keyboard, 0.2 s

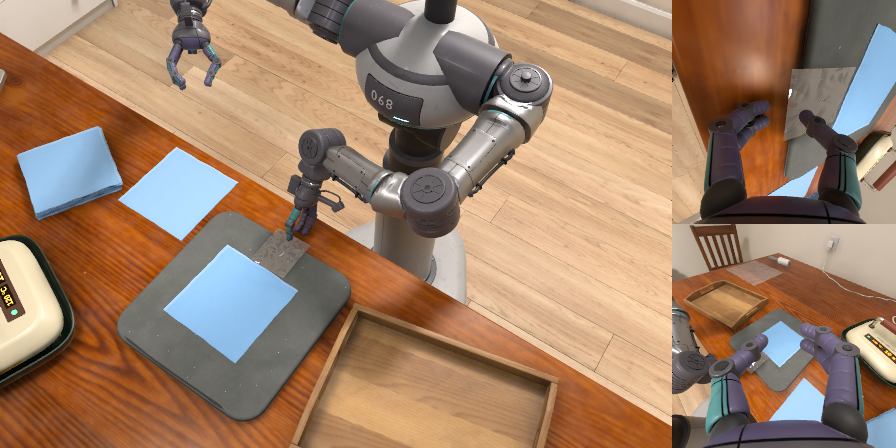R -221 697 742, 12 34 -93, -98 -13 -17, 26, tips 0 -19 96, 8 18 97, -8 18 97. L -84 993 666, -30 85 -44, -47 -53 -70, 24, tips 0 19 96, 8 -16 96, -8 -16 96. Camera 1011, -1 82 57, 100 1 0

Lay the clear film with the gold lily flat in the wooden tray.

L> a6 r1 s9 z3 middle 0 -2 1
